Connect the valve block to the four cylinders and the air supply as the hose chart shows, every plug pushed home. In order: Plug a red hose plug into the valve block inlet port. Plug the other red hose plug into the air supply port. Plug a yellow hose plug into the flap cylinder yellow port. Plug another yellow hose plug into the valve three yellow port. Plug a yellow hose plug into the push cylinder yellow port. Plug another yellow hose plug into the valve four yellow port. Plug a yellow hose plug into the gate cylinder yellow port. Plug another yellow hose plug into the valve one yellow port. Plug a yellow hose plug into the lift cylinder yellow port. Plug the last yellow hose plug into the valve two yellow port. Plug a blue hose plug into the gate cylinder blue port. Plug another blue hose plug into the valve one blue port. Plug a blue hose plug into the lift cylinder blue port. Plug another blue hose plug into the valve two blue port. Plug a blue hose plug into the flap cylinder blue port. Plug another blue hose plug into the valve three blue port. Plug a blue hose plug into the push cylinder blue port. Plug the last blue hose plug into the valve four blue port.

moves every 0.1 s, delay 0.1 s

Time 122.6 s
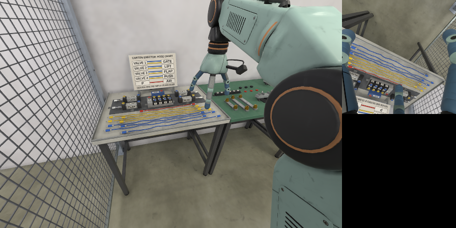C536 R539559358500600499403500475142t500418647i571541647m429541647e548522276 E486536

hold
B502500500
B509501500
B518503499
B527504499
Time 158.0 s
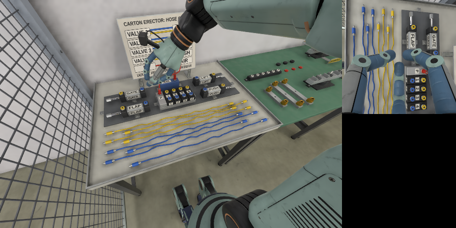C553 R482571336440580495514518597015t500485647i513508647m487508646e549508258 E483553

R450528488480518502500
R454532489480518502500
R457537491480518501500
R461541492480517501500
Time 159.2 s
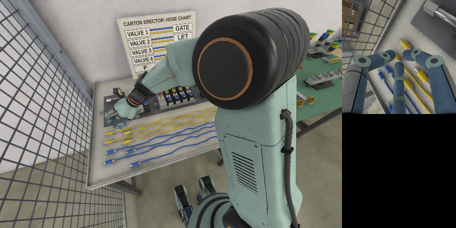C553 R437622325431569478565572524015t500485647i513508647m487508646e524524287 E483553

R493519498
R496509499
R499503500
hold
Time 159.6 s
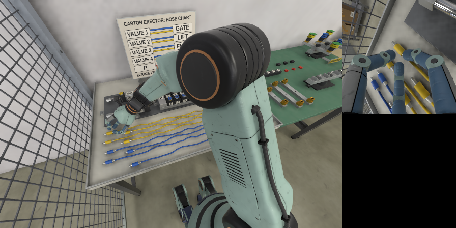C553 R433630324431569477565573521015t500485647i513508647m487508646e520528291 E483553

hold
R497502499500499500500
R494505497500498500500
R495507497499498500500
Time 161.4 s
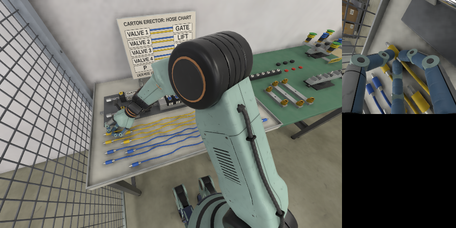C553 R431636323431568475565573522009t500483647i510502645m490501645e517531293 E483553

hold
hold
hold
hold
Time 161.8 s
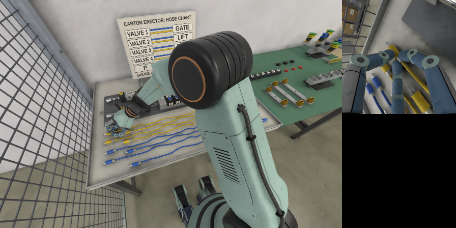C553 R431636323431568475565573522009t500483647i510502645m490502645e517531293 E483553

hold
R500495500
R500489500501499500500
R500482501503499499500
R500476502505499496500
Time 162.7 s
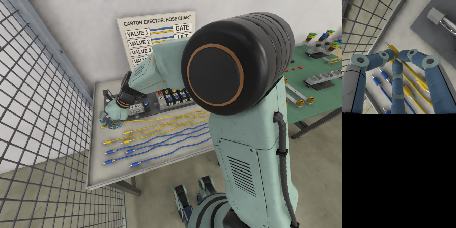C553 R432620325442580486572559537009t500483647i510503646m490502645e522523285 E483553

R501462508521495483500
R500462508520494483500
R500463508519494481500
R501463508518494479500
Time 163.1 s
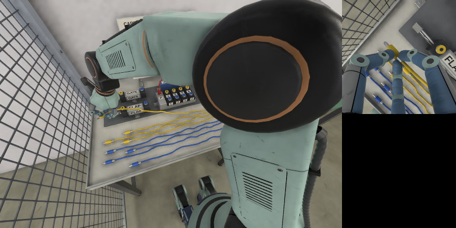C553 R433604329463593508578526557009t500483647i510503646m490502645e524518277 E483553

R501464508518494479500
R501467509517493479500
R501475510516493477500
R502488512514494476500
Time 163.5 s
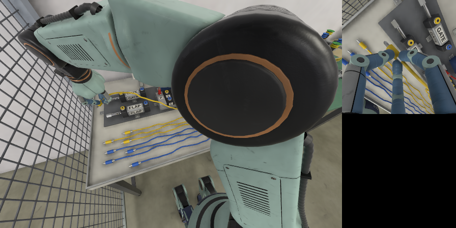C553 R434589334490595530574486566009t500483647i510503646m490502645e518519274 E483553

R502505514513494475500
R503520517512495475500
R504529518511495475500
R504532518509495477500
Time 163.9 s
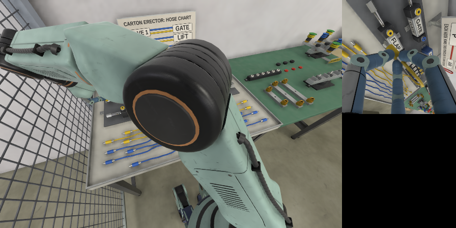C553 R437591341519586548557450566009t500483647i509503646m490502645e505527275 E483553

R505532516507496481500
R506530514506497487500
R505523510503498493500
R504516506
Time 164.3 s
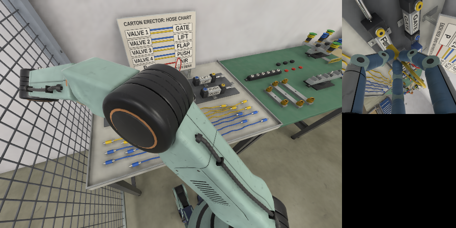C553 R439604348536574557539432562009t500483647i509503646m490502645e495537278 E483553

R502508503
R501503501501500500500
hold
R500500499
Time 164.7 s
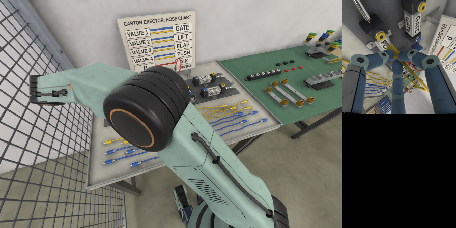C553 R440607349536573558538432562009t500483647i510503646m490502645e494538279 E483553

hold
hold
hold
R500500499
hold
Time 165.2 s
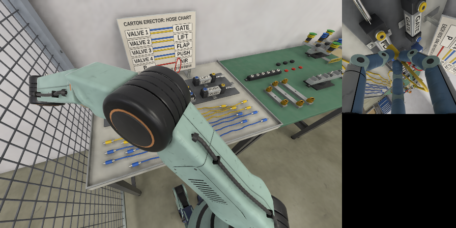C553 R440607349536573558538432562009t500483647i510503646m490502645e494538279 E483553

hold
hold
R500501500501500498500
R499504500503499496500
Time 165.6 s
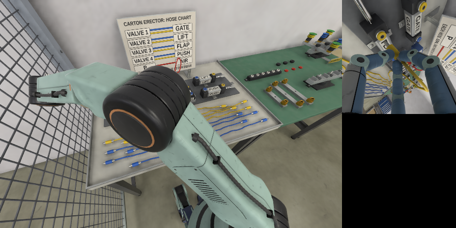C553 R440607349536573558538431562009t500483647i510503646m490502645e494538279 E483553

R498506499504498495500
R498506499504498494500
R498505500504498495500
R499506500503499496500
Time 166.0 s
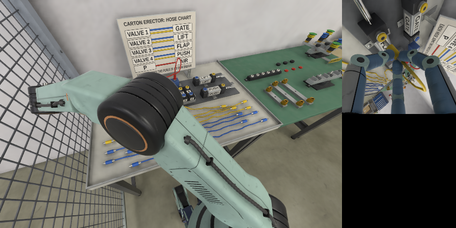C553 R439609349540566563531425559009t500483647i510503646m490502645e492540279 E483553

R500506500502499497500
R500505500
R500505500
R499505499
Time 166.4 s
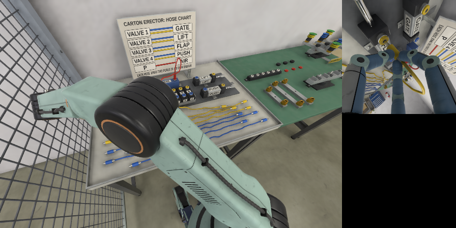C553 R439611349542564565528423557009t500483647i510503646m490502645e490542278 E483553

R499505499
R499505499
R500506499
R500507499
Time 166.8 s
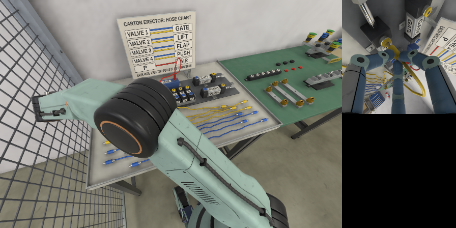C553 R439613348542563565528423557010t500483647i509505646m490504646e489543279 E483553

R500507500500500500500
hold
R500503500
hold
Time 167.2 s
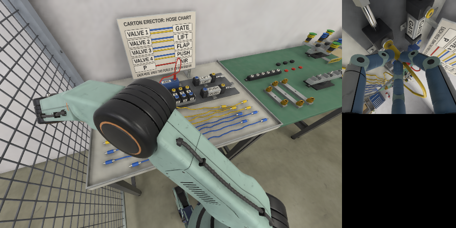C553 R439614348541563566528423557010t500483647i509505646m490504646e489543279 E483553

hold
R500506500
R499510499
R498513499
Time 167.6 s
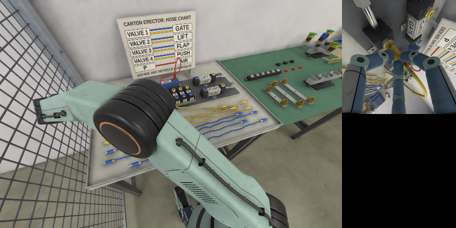C553 R439615348541563566528422557011t500483647i509507646m490506646e489544279 E483553

R498514498
R499516498
R499517499
hold
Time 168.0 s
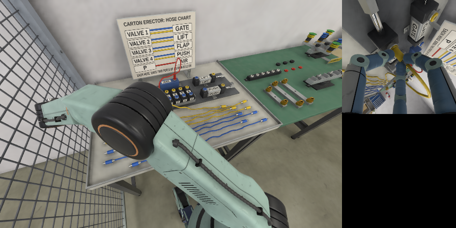C553 R438618347542562566528422556016t500483647i508513647m490511647e487545279 E483553

hold
R500511501
hold
R501510502
R502503503
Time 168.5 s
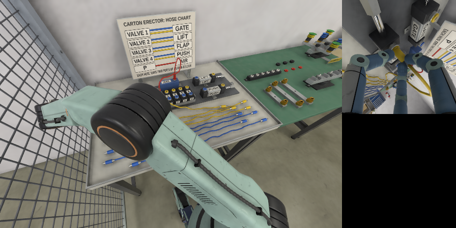C553 R437618347542562566528422556018t500483647i508515647m490513647e487546279 E483553

R502496504
R503491505
R502487504i489493494m511495494
R501490502i490500495m510501496
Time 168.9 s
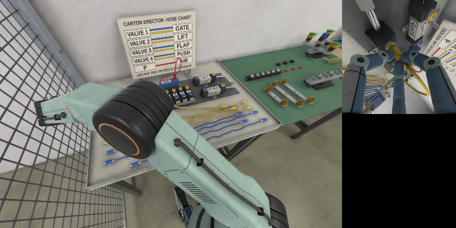C553 R439616348542563566528423557010t500483647i509505646m490504646e488544278 E483553

Ri492504497m510503496
Ri491504497m510502496
Rm510501496
R501498500t500502500i508505502m494505502
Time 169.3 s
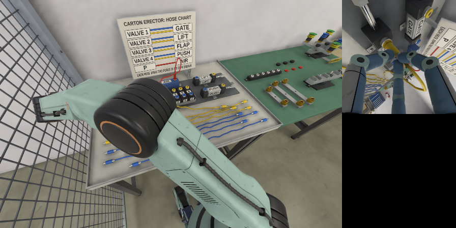C553 R439614348541563565528423557006t500483647i506504645m492503645e489543278 E483553

R499497498i509505502m493506502
R498496496i510506503m491507503
R495495491i504502501m496503501
R492491487i500500501m499500500
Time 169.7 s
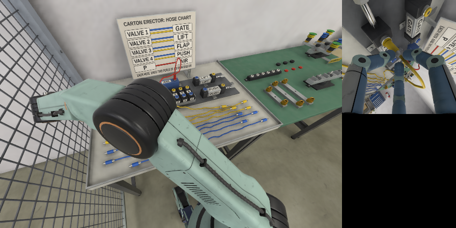C553 R438612347542563565528423557017t500485647i515509647m486509647e489543278 E483553

R489484481i498499500m501499500
R490477478
R494467475m501499500
R500456475499499500500
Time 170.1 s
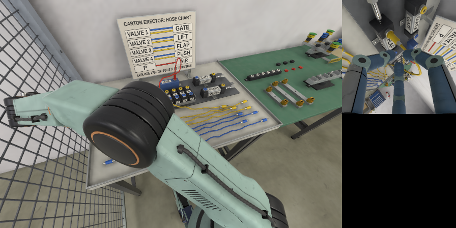C553 R434604339541563565528423557016t500485647i514508647m486508647e488541274 E483553

R509449477498496498500
R517447481497491496500
R524449485494486493500
R531453489492482490500
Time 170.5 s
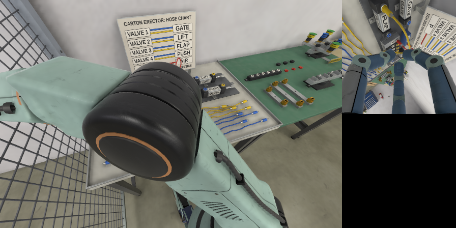C553 R439582329537564567519424562015t500485647i514508647m486508647e497530268 E483553

R539460495492480488500
R546466499491479487500
R553475504491480485500
R558485509491483483500
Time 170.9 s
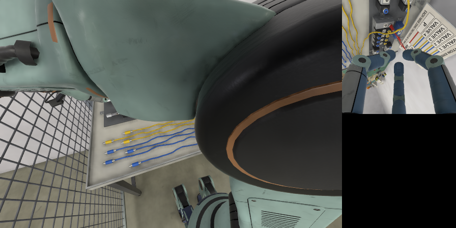C553 R457565328528567569484433572015t500485647i514508647m486508647e520516264 E483553

R559495513491485481500
R559501515491486480500
R559505517491487480500
R560508518490489479500
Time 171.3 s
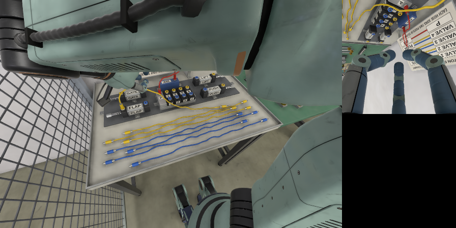C553 R482564334531568567450452572015t500485647i513508647m486508647e542509261 E483553

R559512519489490479500
R557514519488491479500
R557516520487492479500
R556519520486493479500
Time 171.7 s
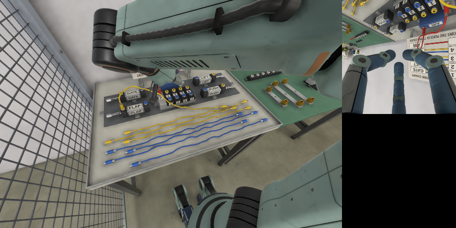C553 R508569342541568561429483568015t500485647i513508647m486508647e552507256 E483553

R555521520484493479500
R553523519483493481500
R551527519481493482500
R548530518480494482500
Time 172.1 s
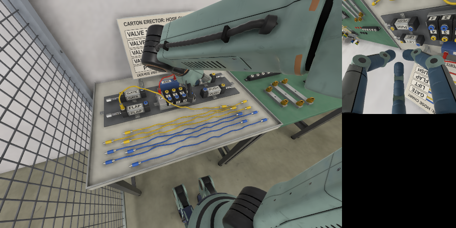C553 R533578350555567550421521558015t500485647i513508647m486508647e552507255 E483553

R543532516480493484500
R539535515479492486500
R536538514477491487500
R531541514477491489500
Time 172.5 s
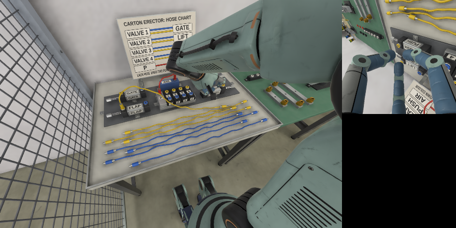C553 R552593356565567535424554537015t500485647i513508647m486508647e546509263 E483553

R527542512477490491500
R525543511478489492500
R523544509479489493500
R521542508482491495500
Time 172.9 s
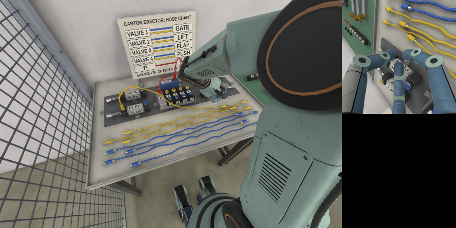C553 R564611360570568522430571503015t500485647i513508647m486508647e542514278 E483553

R518538507487494497500
R514533505493496498500
R510526503497498499500
R507518501
